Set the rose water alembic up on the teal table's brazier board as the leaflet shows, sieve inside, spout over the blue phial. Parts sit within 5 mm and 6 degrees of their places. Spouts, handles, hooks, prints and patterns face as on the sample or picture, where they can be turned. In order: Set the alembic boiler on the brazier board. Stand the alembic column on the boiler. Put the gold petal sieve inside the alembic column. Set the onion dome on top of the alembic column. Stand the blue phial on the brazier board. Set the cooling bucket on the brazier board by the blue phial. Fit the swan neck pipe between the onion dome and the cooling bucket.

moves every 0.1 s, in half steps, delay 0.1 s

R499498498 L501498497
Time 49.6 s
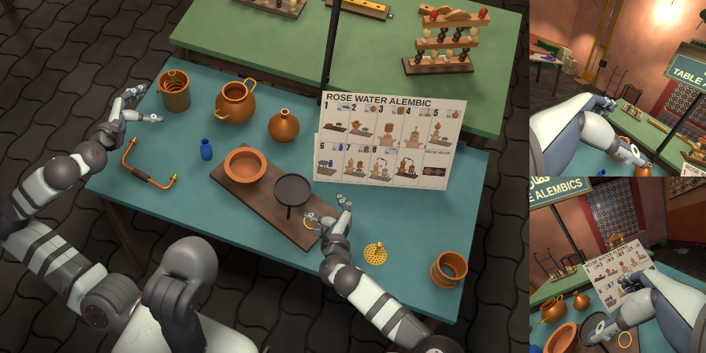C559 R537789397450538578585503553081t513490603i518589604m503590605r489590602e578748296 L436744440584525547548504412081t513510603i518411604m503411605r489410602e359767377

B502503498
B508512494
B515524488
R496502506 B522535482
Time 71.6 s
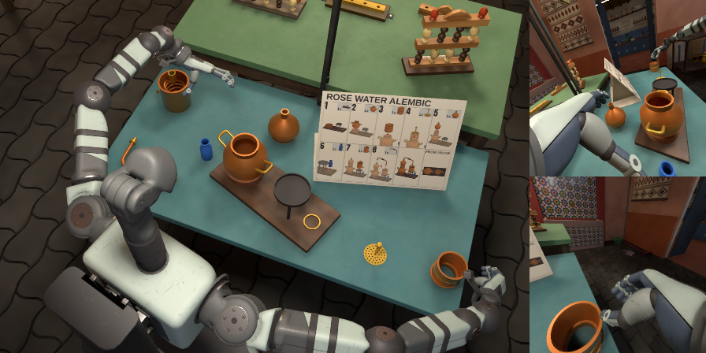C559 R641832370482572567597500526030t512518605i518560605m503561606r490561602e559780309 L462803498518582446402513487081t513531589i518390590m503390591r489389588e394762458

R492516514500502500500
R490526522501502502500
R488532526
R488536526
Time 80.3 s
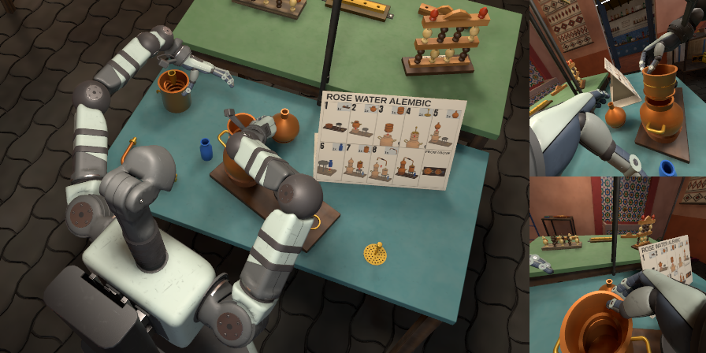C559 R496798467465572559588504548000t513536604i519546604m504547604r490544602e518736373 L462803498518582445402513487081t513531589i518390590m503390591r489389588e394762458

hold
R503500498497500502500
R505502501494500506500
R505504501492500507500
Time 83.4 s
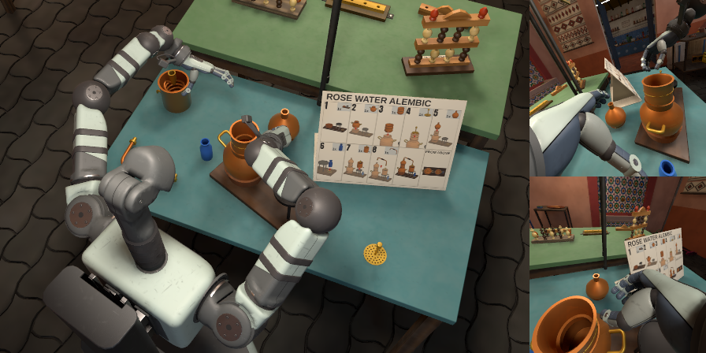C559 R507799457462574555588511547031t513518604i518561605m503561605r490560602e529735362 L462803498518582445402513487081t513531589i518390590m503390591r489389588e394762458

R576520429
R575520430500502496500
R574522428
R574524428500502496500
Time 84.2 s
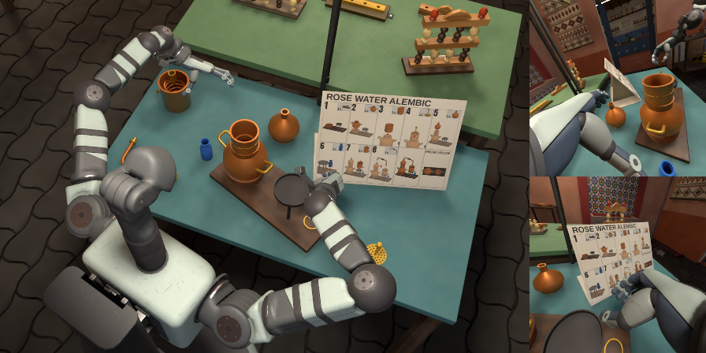C559 R541809426467576556589505545031t513518604i517560605m503561605r490561602e552748327 L462803498518582445402513487081t513531589i518390590m503390591r489389588e394762458

R574530433500504496500
R574532433499502494500
R574532433
R574534433500502496500
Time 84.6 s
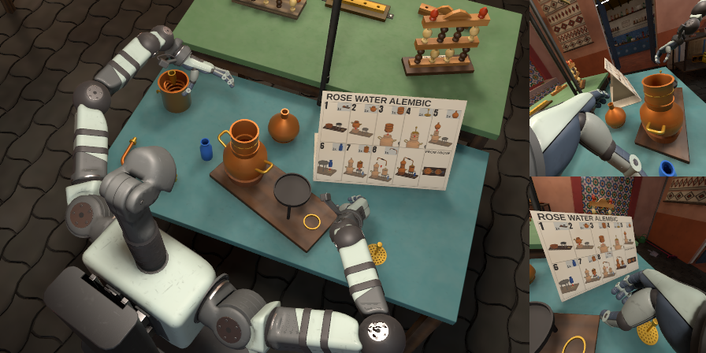C559 R557816411471578556590502543031t513518604i517560605m503561605r490561602e556763307 L462803498518582445402513487081t513531589i518390590m503390591r489389588e394762458

R574536433500502496500
R572536434
R566536440499500498500
R560532448
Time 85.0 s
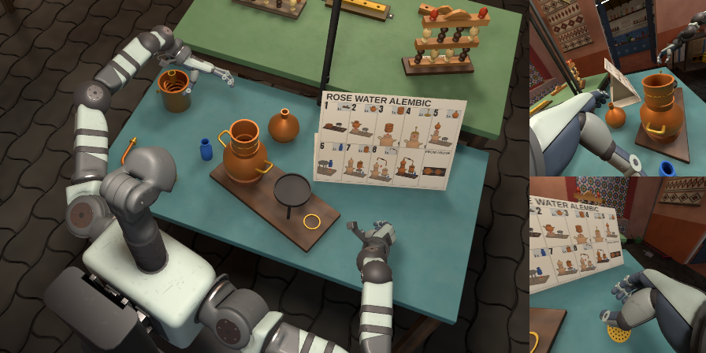C559 R574824397473578557591500542031t513518604i517560605m503561605r490561602e553783291 L462803498518582445402513487081t513531589i518390590m503390591r489389588e394762458

R545528462
R526524477
R512514488
R504504495
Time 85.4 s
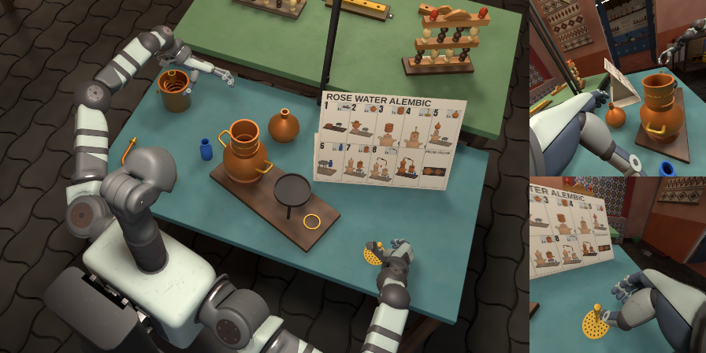C559 R584831389473578556590500543031t513518604i517560605m503561605r490561602e550791286 L462803498518582446402513487081t513531589i518390590m503390591r489389588e394762458

R501500497
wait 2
R497498499
hold
R497498499
R496498500
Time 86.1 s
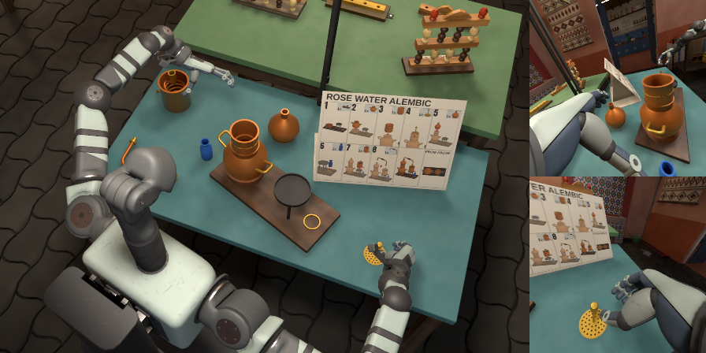C559 R585832388474578556591500542031t513518604i517560605m503561605r490561602e549792286 L462803498518582445402513487081t513531589i518390590m503390591r489389588e394762458

hold
R497498499
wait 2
Ri500501500
Rt500496501i501506501m500503500r500498499
Rt499487502i501515502m500511502r501486492
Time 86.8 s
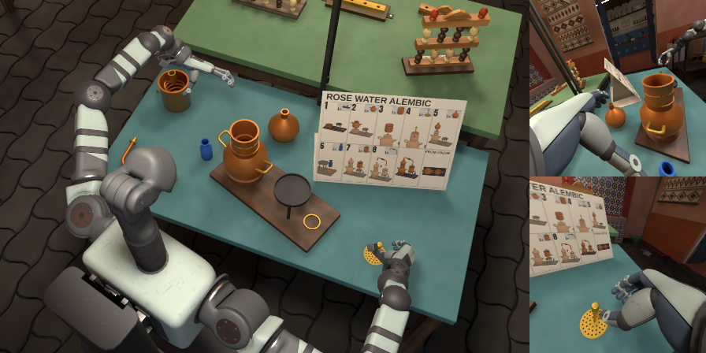C559 R585832389474578556591500542031t513517604i517561606m503561605r490561602e549792286 L462803498518582445402513487081t513531589i518390590m503390591r489389588e394762458

Rt500478500i502524499m501521501r501477478
Rt500477498i502522497m502524499r502475464
Rt500483497m502519498r501487465
R497498499t500491498r501495478
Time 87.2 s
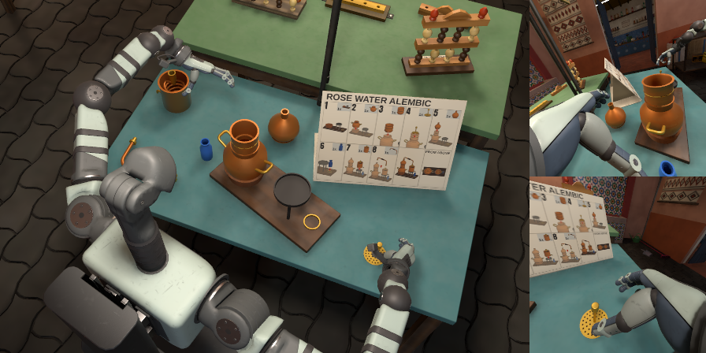C559 R585832389474578556591500542076t513495604i519585605m505583606r491534574e549792286 L462803498518582445402513487081t513531589i518390590m503390591r489389588e394762458

Rr500501490
Ri500501500m500501500r500501495
Rt500507501i500493501m500497500
R498502501t500511501i500489501m500493500
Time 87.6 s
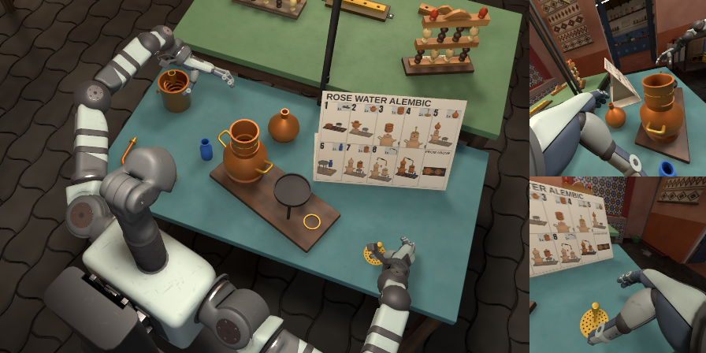C559 R585832389474578556591500542081t512490603i520589604m505590605r491534557e549792286 L462803498518582445402513487081t513531589i518390590m503390591r489389588e394762458

R496508505t500513501i500487501m500490500
R493512509t500512500i500489500m500489500
R493516511t500512500i500489500m500489500
R493518511t500512500i500489500m500489500
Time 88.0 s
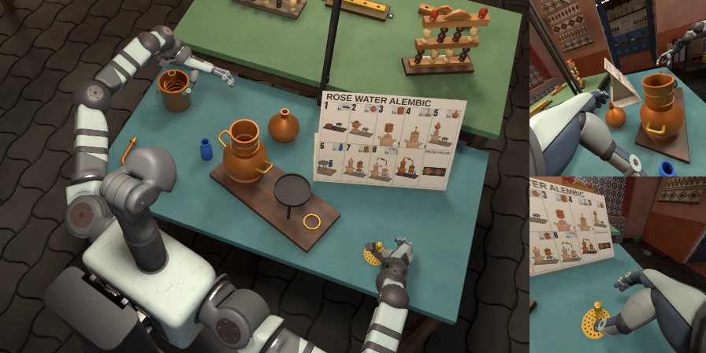C559 R584834390474578556591500542059t513505604i520574605m505578605r491534556e550790287 L462803498518582446402513487081t513531589i518390590m503390591r489389588e394762458

R493518511t500507500i500494500m500489500
R493520511t500505500i500495500m500489500
R493522511t500503500i500496500m500495500
R494520510t500499500i500499500m501500500
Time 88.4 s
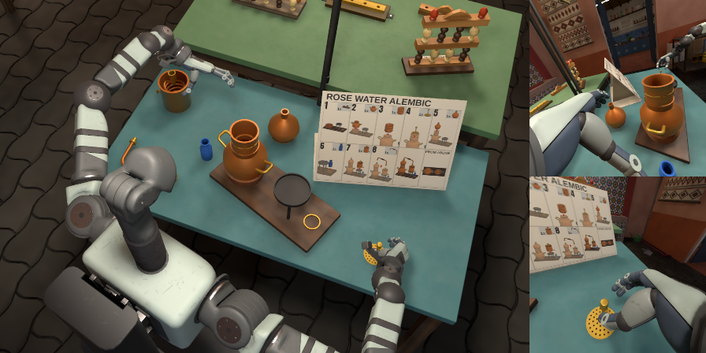C559 R583839393474578556591500542039t513514604i520565605m505565605r491534556e552787290 L462803498518582446402513487081t513531589i518390590m503390591r489389588e394762458

R493516509t500504500i500498500m500499500r500500499
R494512506t500501500m500498500
R495506503i500499500m500499500
hold
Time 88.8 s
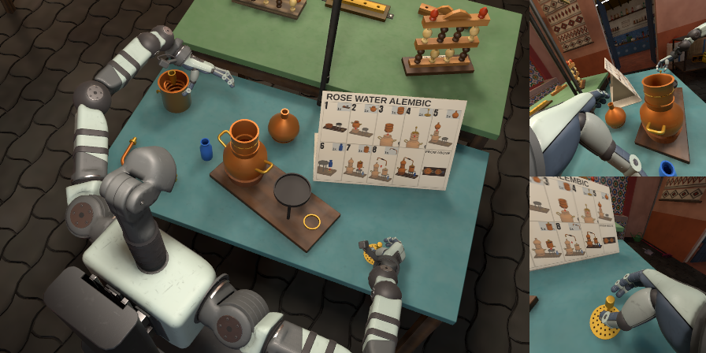C559 R582843395474578556591500542035t513516604i520562605m505563605r491534555e554783293 L462803498518582445402513487081t513531589i518390590m503390591r489389588e394762458

Rt500502500i500499500m500499500
R499498498t500507499i500497500m500497499r500500499
Rt501511498i500495499m500495498r500500497
Rt500500501i500499500m500498500r500500501
Rt500500501i500497500m500497501
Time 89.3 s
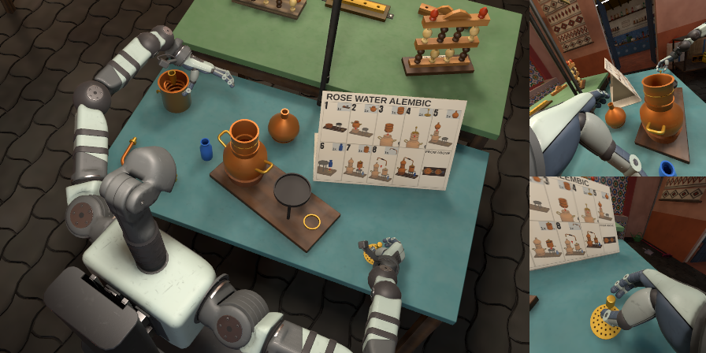C559 R582843395474578556591500542027t513521604i520560605m506561604r491534554e554783293 L462803498518582446402513487081t513531589i518390590m503390591r489389588e394762458

Rt499501501i500497501m500497501
Rt500504500m500496500
Rt500505500i500496500m500495500
Rt500504500i500494500m500496500
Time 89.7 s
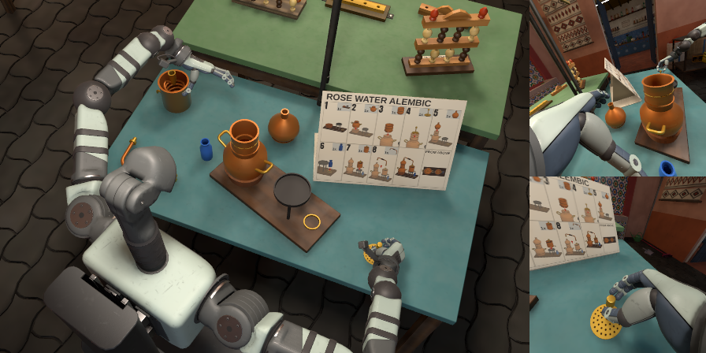C559 R582843395474578556591500542021t513523604i520556606m506557605r491534556e554783293 L462803498518582445402513487081t513531589i518390590m503390591r489389588e394762458

Rt500504500m500496500
Rt500504500i500495500m500495500
Rt500504500i500494500
Rt500499500i500499500m500495501
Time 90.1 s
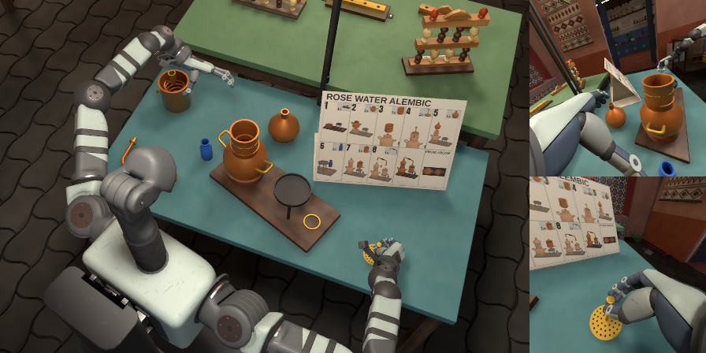C559 R582843395474578556591500542012t513527605i520551606m506551605r491534556e554783293 L462803498518582445402513487081t513531589i518390590m503390591r489389588e394762458

Rm500495500
Rm500497500
Rt500508498i499494499m500499499r500500499
Rt501513497i499492498m499499498r500500497
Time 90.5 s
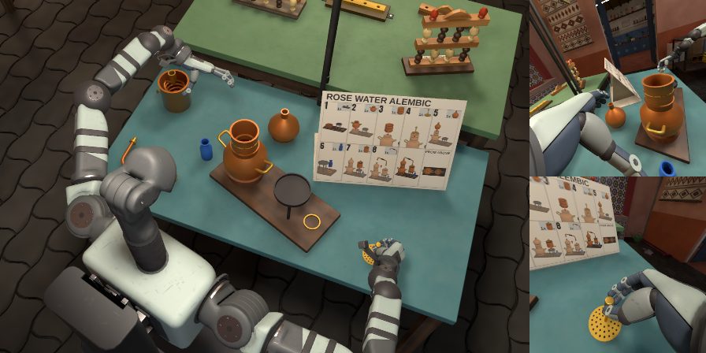C559 R582843395474578556591500542012t513525605i520550606m506548606r491534556e554783293 L462803498518582445402513487081t513531589i518390590m503390591r489389588e394762458

R497496499t501511497i499494498
R497488499i499494498m500498499
R499478498i499493498m500497499r500500498
R499468498r500500498
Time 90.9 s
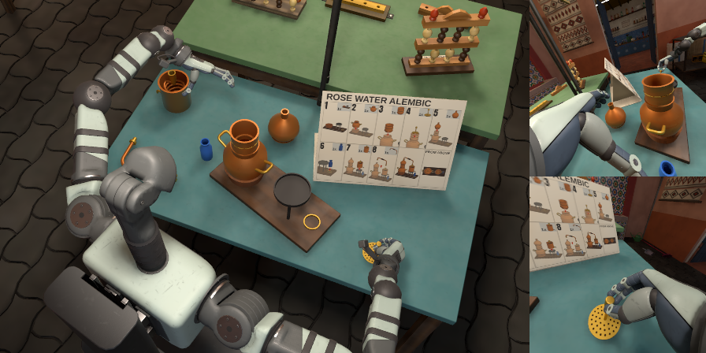C559 R582842396474578556591500542009t512528604i520550606m505549605r491534553e554783293 L462803498518582445402513487081t513531589i518390590m503390591r489389588e394762458

R499462498r500500498
R499468498
R499478498t502509498r500500498
R499488498t503511497i498492497m500496498
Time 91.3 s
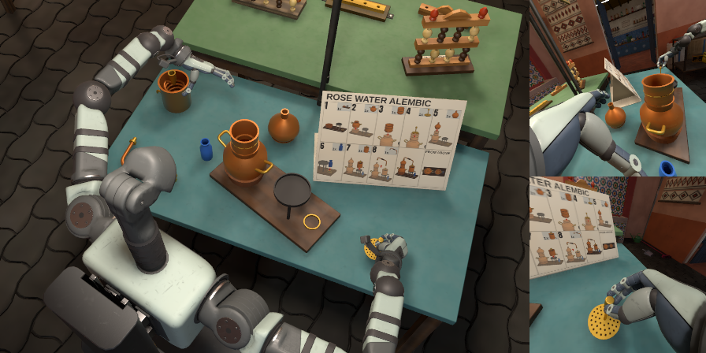C559 R582835396474578556591500542009t512528604i521549606m505548605r492534551e553784292 L462803498518582445402513487081t513531589i518390590m503390591r489389588e394762458

Rt503512497r500501498
Rt503513496i498491497r500501498
hold
R496496500r500501498
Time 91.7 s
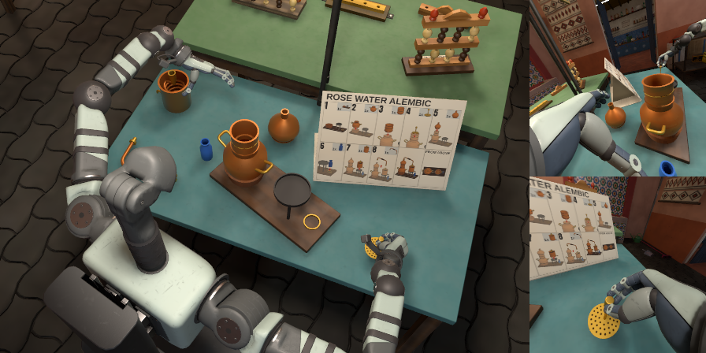C559 R582834395474578556591500542008t512528605i521549606m505548605r491535548e553784291 L462803498518582445402513487081t513531589i518390590m503390591r489389588e394762458

R490492506
R483486515
R474478523
R466468529
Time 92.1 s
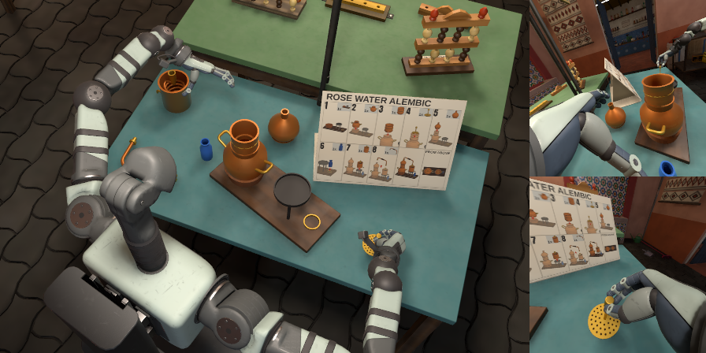C559 R580832398474578556591500542008t512528605i521549606m505549605r491536547e553782293 L462803498518582446402513487081t513531589i518390590m503390591r489389588e394762458

R456458536
R446450542500498500500
R437442547500496500500
R431436548500492500500t504512496i497490496e502438550
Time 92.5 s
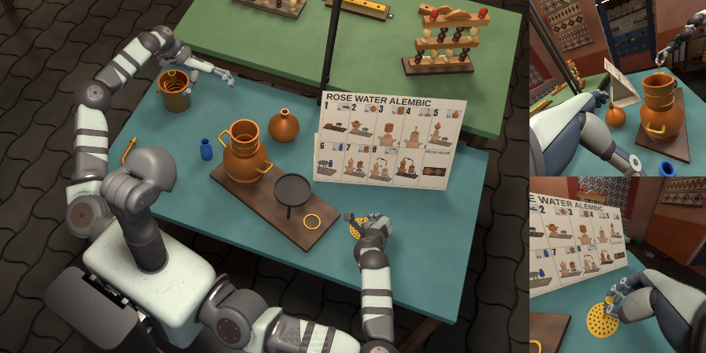C559 R569823406473578556590500543008t512528605i521549606m505548605r491536547e555772300 L462803498518582445402513487081t513531589i518390590m503390591r489389588e394762458

R428436547500484500500
R428438547500476500500
R430436546500470500500
R428438547498468501500
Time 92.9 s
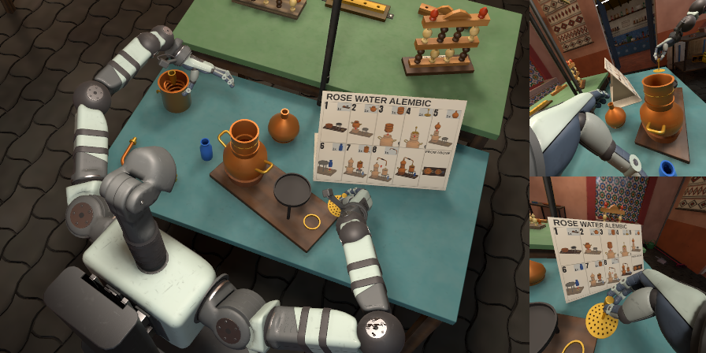C559 R554809417466579551583500555008t512528605i521549606m505548605r491536547e555758310 L462803498518582445402513487081t513531589i518390590m503390591r489389588e394762458

R428440547497468499500
R426440548499468498500
R425442549500468500500
R425446549500470500500
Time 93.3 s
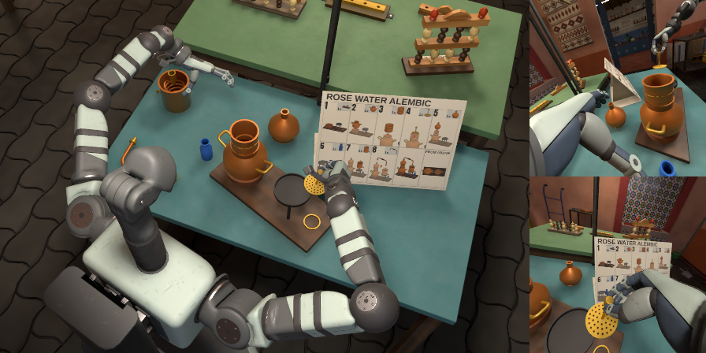C559 R537796428455580540567501574008t513528605i521549606m505548605r491536547e551747320 L462803498518582445402513487081t513531589i518390590m503390591r489389588e394762458

R423448550500474500500
R420452550500480500500
R419456551500488500500
R420460553e463470566
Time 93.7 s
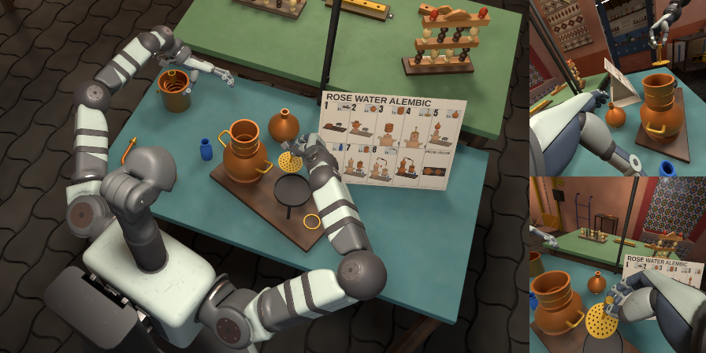C559 R520786439449580531553501585008t513528605i521549606m505548605r491536547e545739333 L462803498518582445402513487081t513531589i518390590m503390591r489389588e394762458

R419466555e459474571
R420476557e452478573
R426486556
R433494552
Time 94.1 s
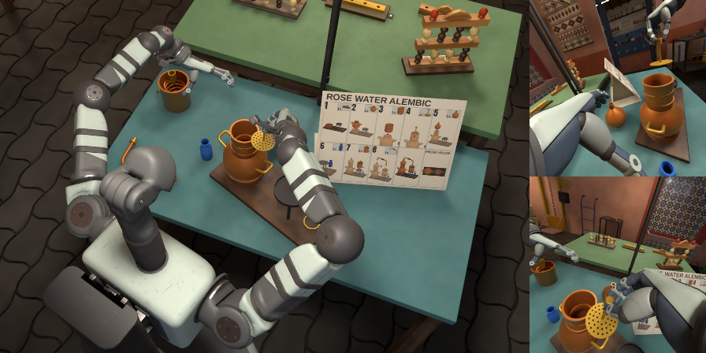C559 R502779452449580530552501585008t513528605i521549606m505548605r491536547e535732347 L462803498518582445402513487081t513531589i518390590m503390591r489389588e394762458

R446502542
R458506532t504512496m500498499
R473506521
R482504513
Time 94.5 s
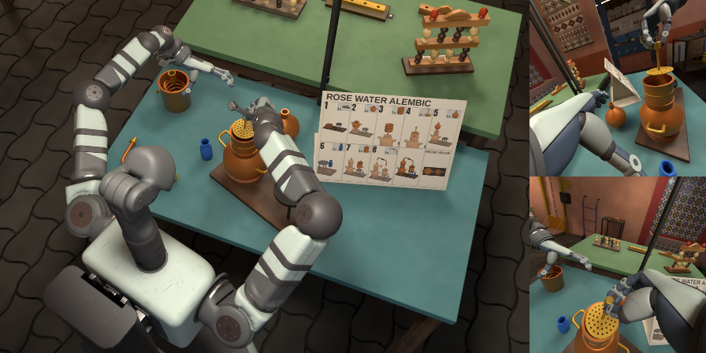C559 R491780461449580530552501585008t513528605i521549606m505548605r491536547e526731359 L462803498518582445402513487081t513531589i518390590m503390591r489389588e394762458

R492502507
Rm500498500
R501498497t503509498i498492497m500499500
hold
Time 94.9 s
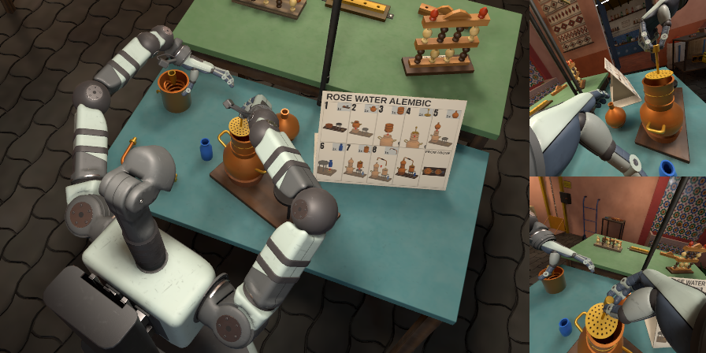C559 R489781463449580531552501585008t513528605i521549606m505548605r491536547e524731362 L462803498518582445402513487081t513531589i518390590m503390591r489389588e394762458

hold
hold
hold
hold
R503500493
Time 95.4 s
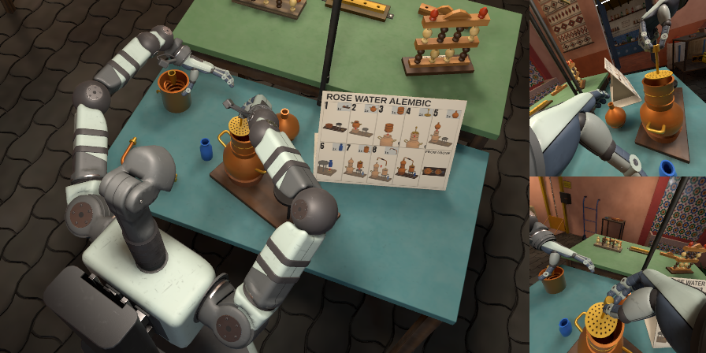C559 R489781463449580531552501585008t513528605i520549606m505548605r491536547e524731362 L462803498518582445402513487081t513531589i518390590m503390591r489389588e394762458

hold
R502498496
hold
hold
R501500497498500497500
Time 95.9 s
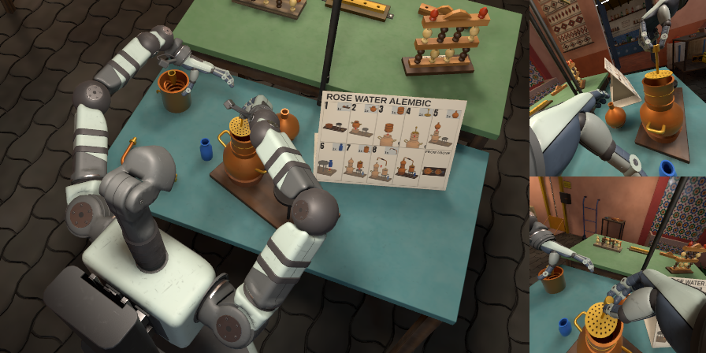C559 R490781463449580531552501585008t513528605i520549606m505548605r491536547e525731362 L462803498518582445402513487081t513531589i518390590m503390591r489389588e394762458

R502500499496500493500
R502500499498500492500
R502500499496500493500
R502500499495500491500
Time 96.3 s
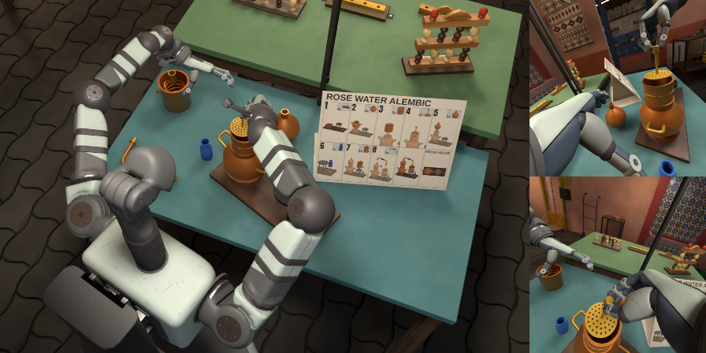C559 R490781463452583529553501585008t513528605i520549606m505548605r491536547e522730362 L462803498518582445402513487081t513531589i518390590m503390591r489389588e394762458

R502502499495500491500
R501508497497500495500
R501516497498500497500
R501522497
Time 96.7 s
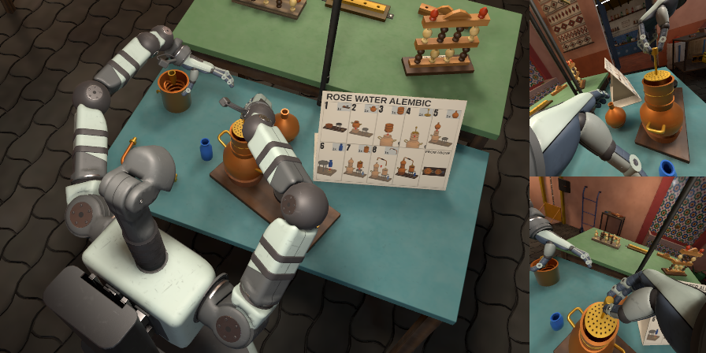C559 R490783464456586526552501585008t513528605i520549606m505548605r491536547e519729364 L462803498518582445402513487081t513531589i518390590m503390591r489389588e394762458

R501524497
R501528497
R500534496
R500538496
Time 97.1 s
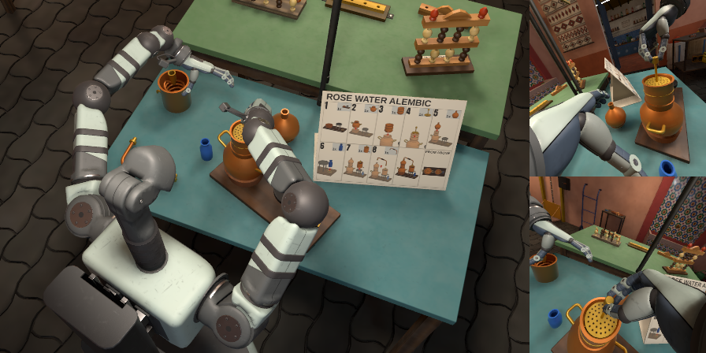C559 R490788464457587525553501585008t513528605i520549606m505548605r491536547e520731366 L462803498518582445402513487081t513531589i518390590m503390591r489389588e394762458

R501538497
R501532497
R501524497
R500520496
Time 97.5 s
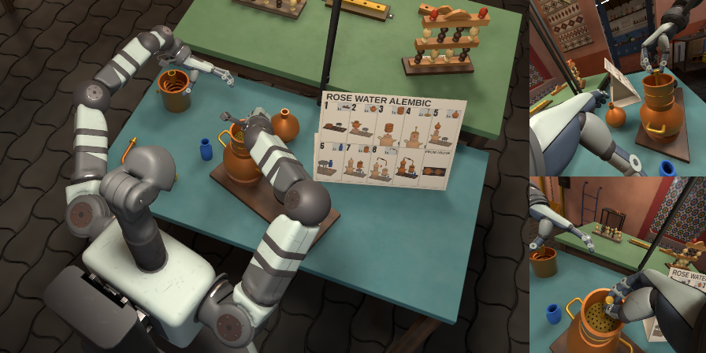C559 R490797464457587525553501585008t513528605i520549606m505548605r491536547e522734368 L462803498518582445402513487081t513531589i518390590m503390591r489389588e394762458

R500514496
R501508497
hold
R501502497
